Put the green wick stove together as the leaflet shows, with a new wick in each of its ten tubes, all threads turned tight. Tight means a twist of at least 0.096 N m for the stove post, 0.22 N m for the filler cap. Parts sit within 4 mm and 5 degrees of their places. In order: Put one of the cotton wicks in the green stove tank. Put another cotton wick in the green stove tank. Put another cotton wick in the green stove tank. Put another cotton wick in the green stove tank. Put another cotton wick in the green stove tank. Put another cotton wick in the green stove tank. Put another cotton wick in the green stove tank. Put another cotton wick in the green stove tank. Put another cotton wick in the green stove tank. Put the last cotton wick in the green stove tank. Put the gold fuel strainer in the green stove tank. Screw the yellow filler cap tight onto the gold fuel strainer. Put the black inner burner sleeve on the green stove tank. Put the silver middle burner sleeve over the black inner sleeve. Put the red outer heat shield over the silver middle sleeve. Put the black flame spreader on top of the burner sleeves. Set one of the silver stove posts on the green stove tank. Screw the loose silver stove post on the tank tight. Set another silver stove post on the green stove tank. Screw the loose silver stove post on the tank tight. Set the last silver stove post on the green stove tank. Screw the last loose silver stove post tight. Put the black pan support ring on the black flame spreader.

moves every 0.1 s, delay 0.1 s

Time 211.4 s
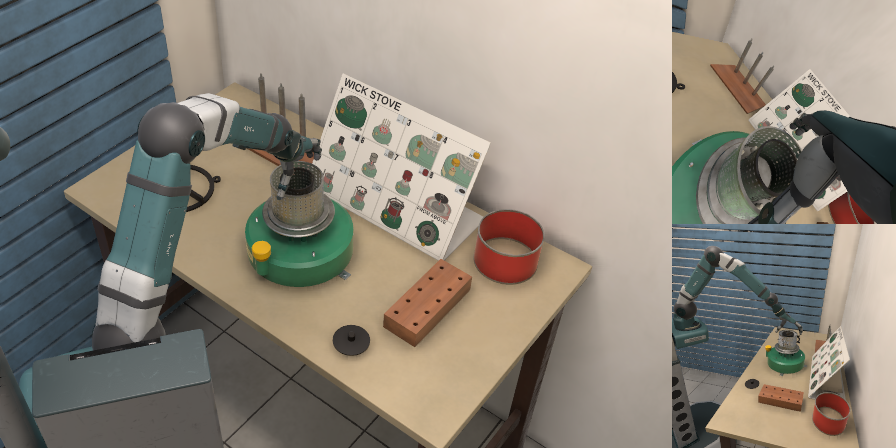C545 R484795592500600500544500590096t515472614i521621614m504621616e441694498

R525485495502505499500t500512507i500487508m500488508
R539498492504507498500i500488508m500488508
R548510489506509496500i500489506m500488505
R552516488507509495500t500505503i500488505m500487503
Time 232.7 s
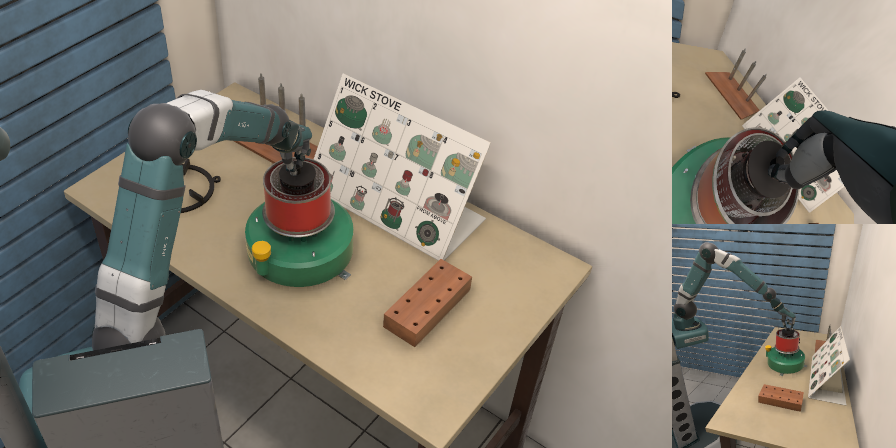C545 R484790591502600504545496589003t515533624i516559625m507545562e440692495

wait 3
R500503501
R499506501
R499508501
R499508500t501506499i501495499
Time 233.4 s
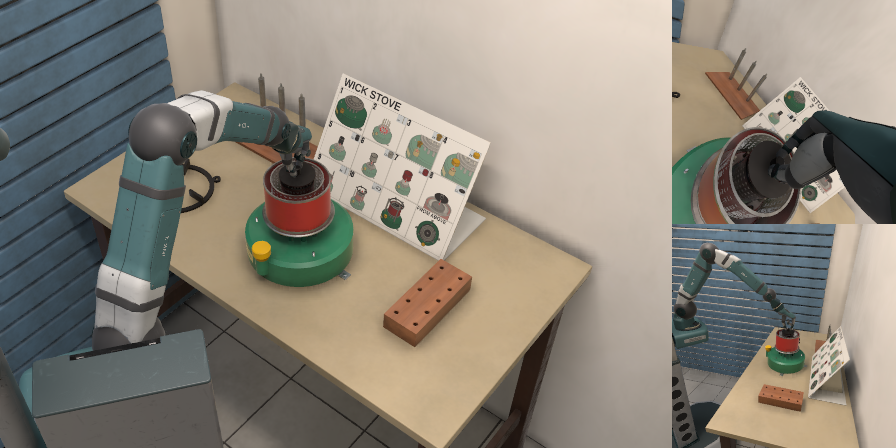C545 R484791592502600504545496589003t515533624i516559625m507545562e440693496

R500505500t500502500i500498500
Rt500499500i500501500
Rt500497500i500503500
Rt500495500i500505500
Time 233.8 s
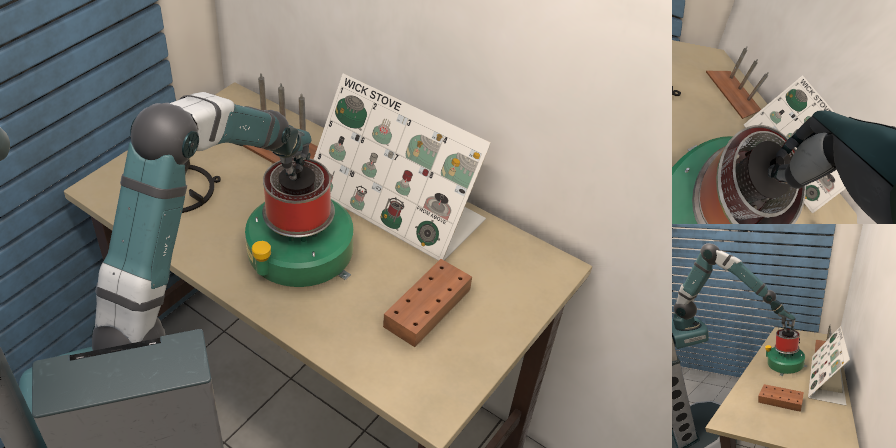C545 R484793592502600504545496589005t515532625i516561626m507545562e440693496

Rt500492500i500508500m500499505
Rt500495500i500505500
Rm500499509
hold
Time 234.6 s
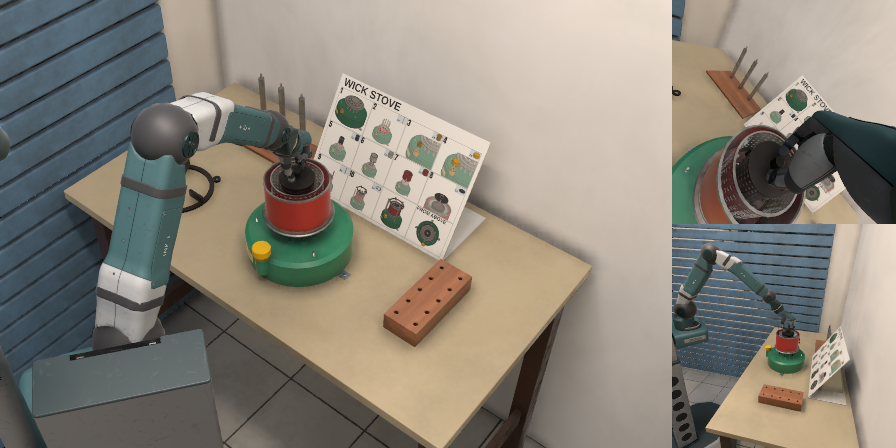C545 R484792592502600504545496589015t515525625i515568626m506543573e440693496

R502480501
R506482502
R518487506500502500500
R531492509500504500500
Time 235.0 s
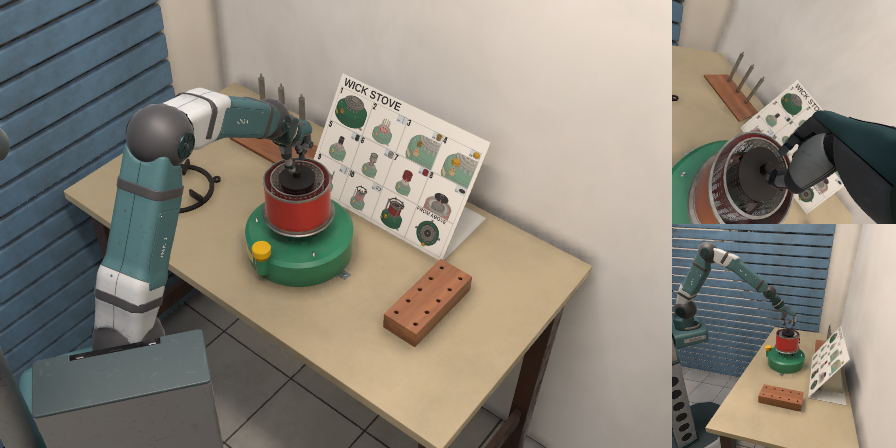C545 R485785592502600504545496589015t515525625i515568626m507543574e440692494

R544496513500506500500
R551498515500507500500
R551499515500507500500
R547500513500506500500
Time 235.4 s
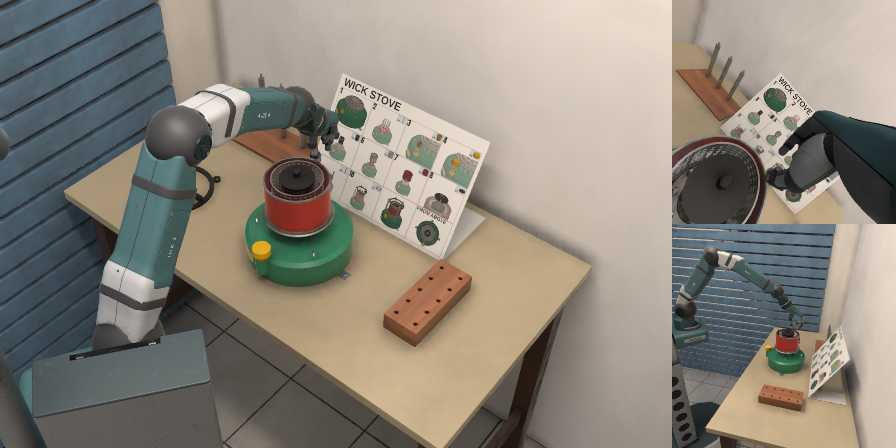C545 R503783598502600503553496585015t515525625i515568626m507543574e449699501

R536500510501504499500
R524500506501502499500
R512500502
R505499500
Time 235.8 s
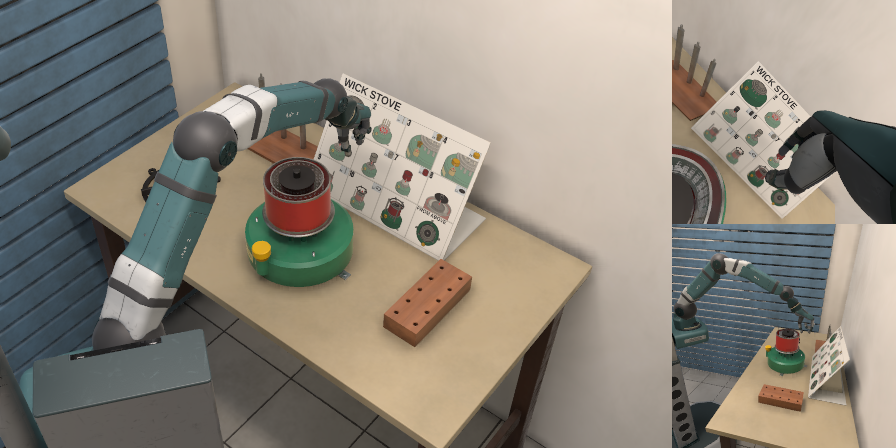C545 R516783602502600503557496582015t515525625i515568626m507543574e454704505

R501500500
hold
hold
B500500509
B500500525
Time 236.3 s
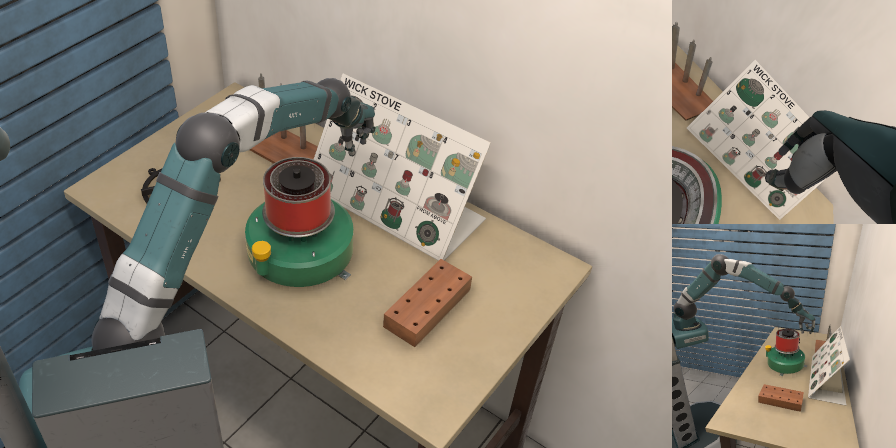C545 R517783602503600504557496582015t515525625i515568626m507543574e454704505

R498500501 B500500544
B500500558
R498500500 B500500566
B500500567
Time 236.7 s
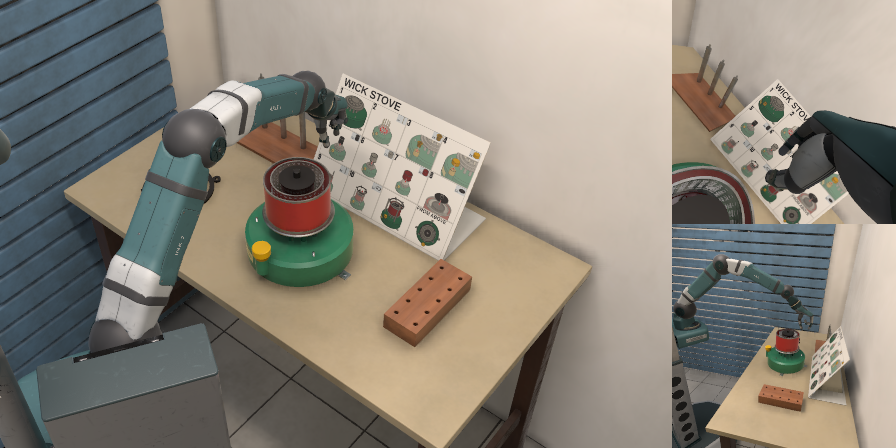C545 R490783615502600504543496590015t515525625i515568626m507543574e444704509

B500500562
B500500551
R501500500 B500500535
B500500517
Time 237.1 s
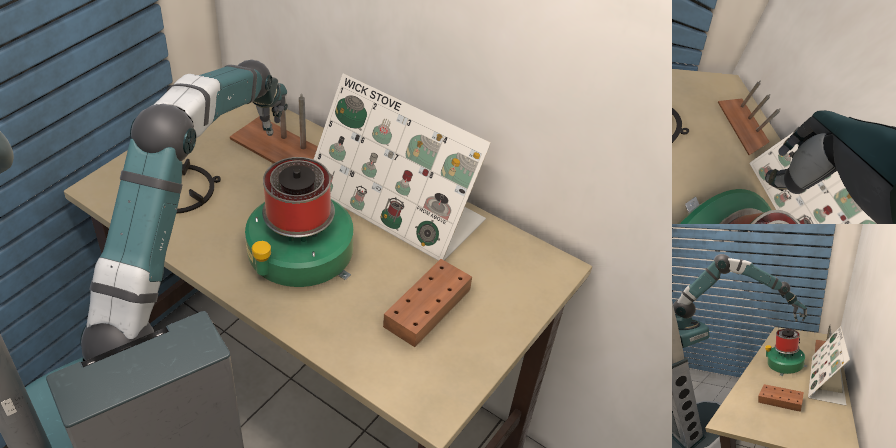C545 R465783622501600504530496595015t515525625i515568626m507543574e434704511

R501500500 B505500504
R501500500 B513500499
B524500499
B534500501
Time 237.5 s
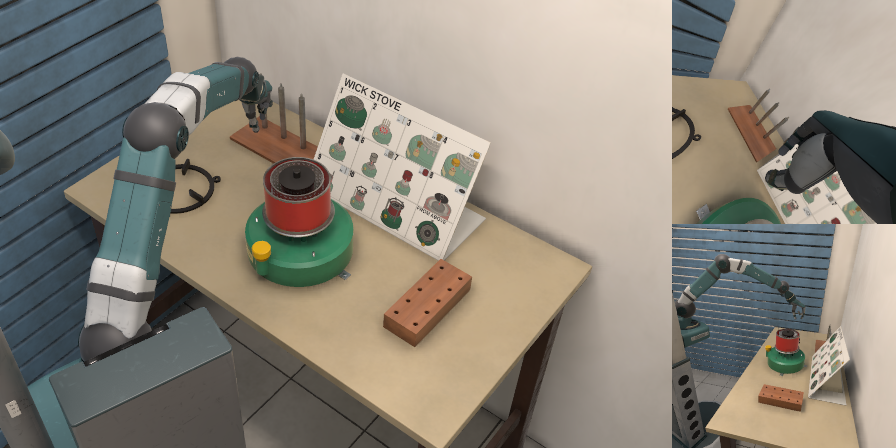C545 R460783626501600504528495596015t515525625i515568626m507543574e431704515

B544500501
B552500501
B559500501
B564500502
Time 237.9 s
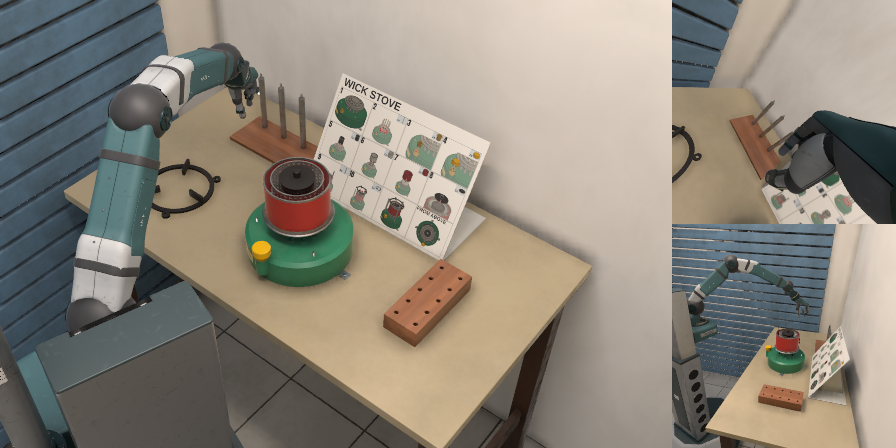C545 R449783644501600504528495596015t515525625i515568626m507543574e420704533

B569500502
B571500503
B572500503
B571500502
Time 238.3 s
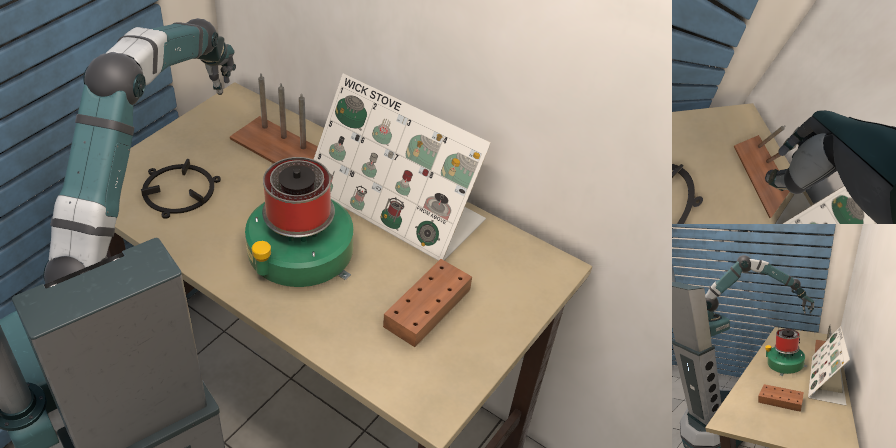C545 R434783666501600504528496596015t515525625i515568626m507543574e404704557

B569500502
B565500502
B559500502
B552500501
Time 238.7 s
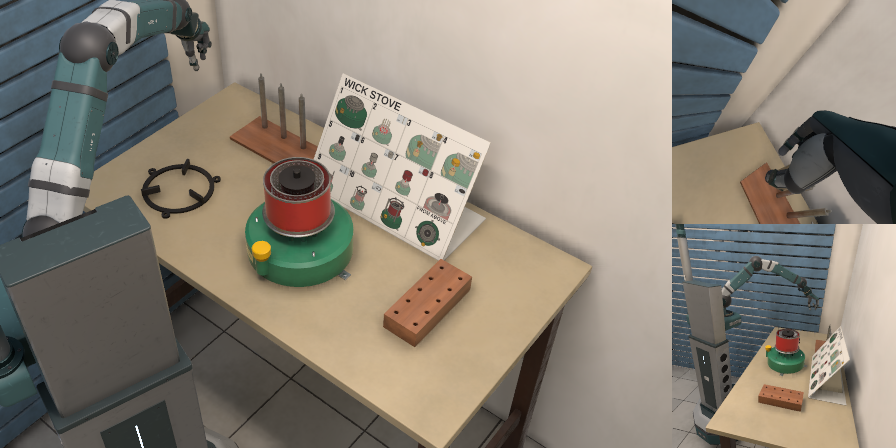C545 R417783692501600504527496596015t515525625i515568626m507543574e389704580

B544500501
B535500501
B524500501
B514500501
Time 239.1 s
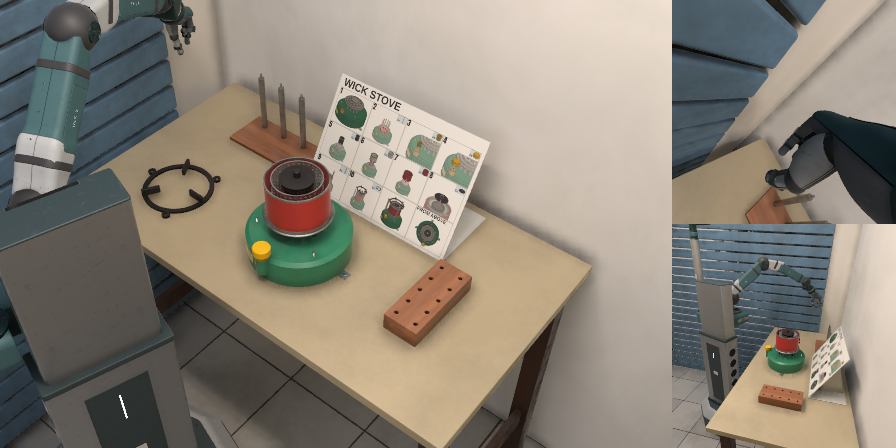C545 R408783705501600504527496596015t515525625i515568626m507543574e380704593

B505500497
B500500485
B499500469
R502500500 B500500452
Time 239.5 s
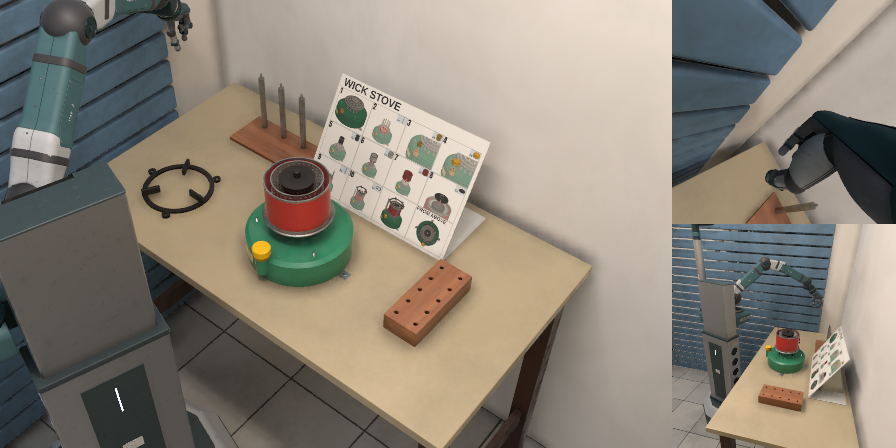C545 R412783705502600504529496596015t515525625i515568626m507543574e382704594

B500500440
R501500500 B500500431
R501499499 B500500428
B500500429
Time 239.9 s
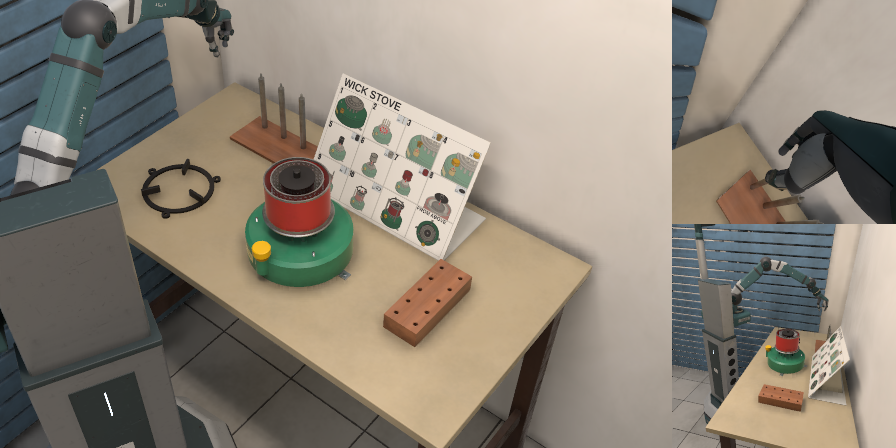C545 R443783695502600504545496589015t515525625i515568626m507543574e395704590

R500500500500500500500 B499500435
R500500500 B499500445
B500500459
R499500501 B500500477
